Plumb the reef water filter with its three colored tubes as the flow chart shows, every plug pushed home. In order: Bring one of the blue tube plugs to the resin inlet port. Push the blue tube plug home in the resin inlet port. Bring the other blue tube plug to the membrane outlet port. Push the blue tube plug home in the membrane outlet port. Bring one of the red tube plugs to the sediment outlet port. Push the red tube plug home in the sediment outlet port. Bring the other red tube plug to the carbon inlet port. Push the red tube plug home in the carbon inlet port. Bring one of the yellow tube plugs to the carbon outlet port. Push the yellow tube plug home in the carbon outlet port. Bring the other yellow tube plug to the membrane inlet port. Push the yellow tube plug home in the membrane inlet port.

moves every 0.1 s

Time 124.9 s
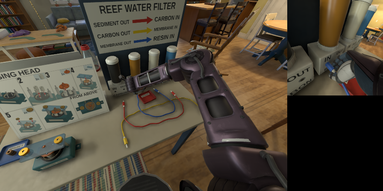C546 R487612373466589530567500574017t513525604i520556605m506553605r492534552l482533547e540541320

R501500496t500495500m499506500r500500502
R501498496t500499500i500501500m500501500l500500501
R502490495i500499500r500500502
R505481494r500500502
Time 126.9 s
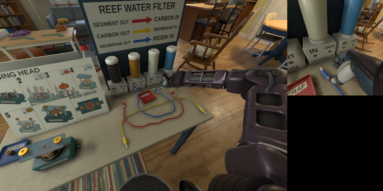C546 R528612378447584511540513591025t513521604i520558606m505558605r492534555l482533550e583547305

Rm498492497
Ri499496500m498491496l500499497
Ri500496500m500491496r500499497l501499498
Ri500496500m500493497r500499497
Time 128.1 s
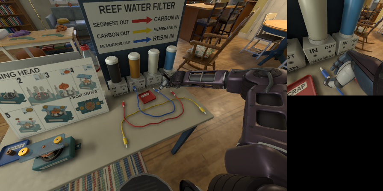C546 R527612378447584511540513591021t517507604i518543604m504538598r492532549l483532546e583547305

R491513507501500500500
R490517507
R493517505
R495514503
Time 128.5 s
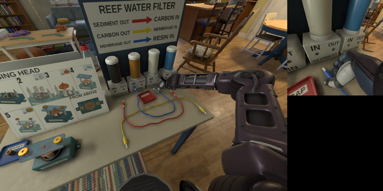C546 R524618381447584511540513591021t517507604i518543604m504538598r492532549l483532546e579551308

R497511501
R498507500
hold
hold
Rt499511501i500502501
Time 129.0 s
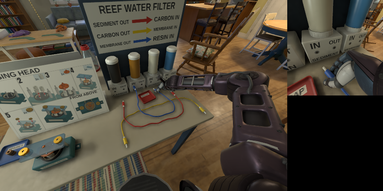C546 R524620382447584512540513591021t517507604i518543604m504537597r492532549l483532546e578552309

Rt497506502
Rt497506502i500503501
Rt499508501
Rt500511500i500504501
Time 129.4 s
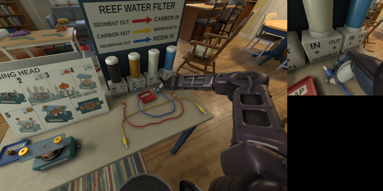C546 R524620382447584512540513591013t515514606i517543604m504538597r492532549l483532546e578552309

Rt501513499
Rt501515498m500499500
Rt500517497
Rt499517497i500501501m500496499
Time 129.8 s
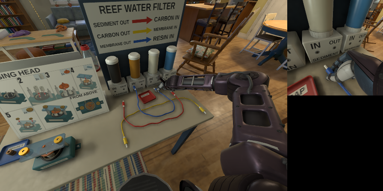C546 R524620382447584512540513591010t517520607i517545605m505539599r492532549l483532546e578552310

Rt499517497i500499501m500495498
Rt500517497i500497500m499496498
Ri500496498
hold
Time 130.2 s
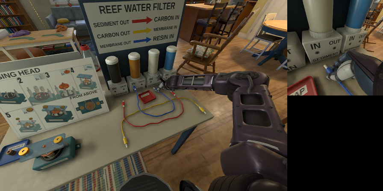C546 R524620382447584512540513591009t518521607i518546606m504540599r492532549l483532546e578552310

hold
R500495497t499519495
R501486497t497520494m500498499
R503479498500501500500t497520494
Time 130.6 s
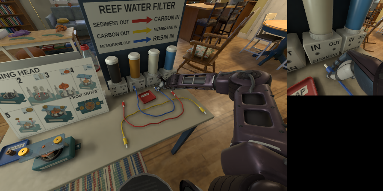C546 R524618382447584512540513591008t518523607i518548605m503540599r492532549l483532546e578551309

R508480499500503500500t497521494
R520487504499506499500
R533493510497508499500t499520493e507492494
R542496514496510499500e505494496
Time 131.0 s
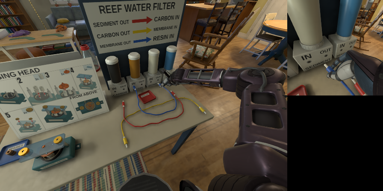C546 R532612384449585514547514587008t517525606i518549606m502542600r492532549l483532546e581547307

R547498515497512498500e504497497
R549499515497512498500
R547498516497511498500
R539499515498507499500
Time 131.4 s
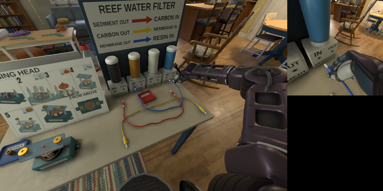C546 R552611392453586518561517578008t517525606i518549606m502542600r492532549l483532546e583547305

R529499513
R516499512
R504500511
R498500506
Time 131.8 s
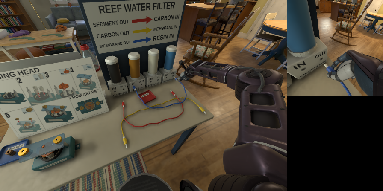C546 R560610398453586518562518576008t517525606i518549606m502542600r492532549l483532546e580549307

hold
hold
hold
hold
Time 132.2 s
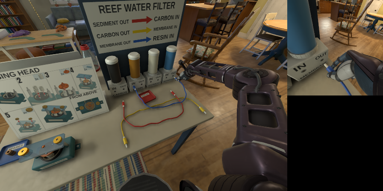C546 R560610398453587518562518576008t517525606i518549606m502542600r492532549l483532546e580550308

hold
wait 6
R499500499500501500500
R497500500501506500500
R494500501502510501500
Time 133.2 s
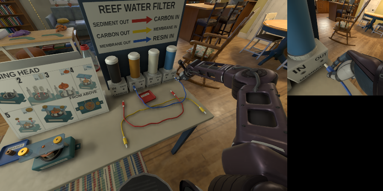C546 R560611399454586521566517573008t517525606i518549606m502543601r492532549l483532546e579549308

R493500502503509501500
R495500502502506500500
R497500501
hold
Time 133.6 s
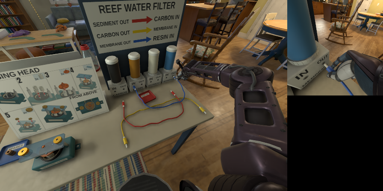C546 R558610400456586526571516568008t517525606i518549606m502543601r492532549l483532546e577549309

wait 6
R499499497
hold
hold
hold
R499501499
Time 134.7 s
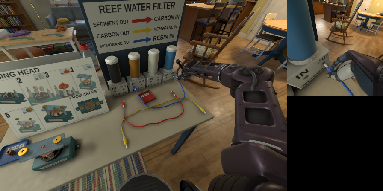C546 R558610400456586526571516568008t517525606i518549606m502543601r492532549l483532546e577548309

R499501500
R499500501
R498500500
R497500500
